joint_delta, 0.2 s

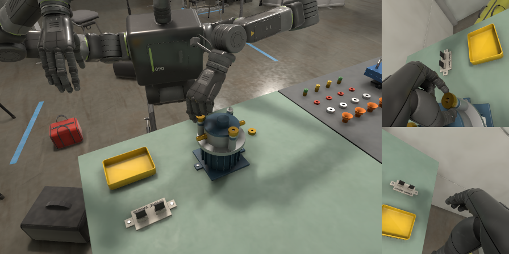R joints 135 58 -76 111 -86 102 -127, 435 -249 1129, 0 0 -100, 100 0 0, 96, tips 15 -12 123, 21 106 124, 4 106 125, -13 107 122, -28 104 102. L joints -49 141 76 110 103 -53 20, 480 52 979, 0 1 -100, -62 78 0, 18, tips 14 -24 124, 16 -69 125, 6 -44 64, -9 -42 57, -22 -41 52. Torso joints 174. Base. Camera 1037 -50 1417, -76 10 -65, 17 98 -5

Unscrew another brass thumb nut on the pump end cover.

R500500500500500500500500t500500500 L407502587409655434136502t500500500i500499500m500500504r499501503l501501503 B500500500
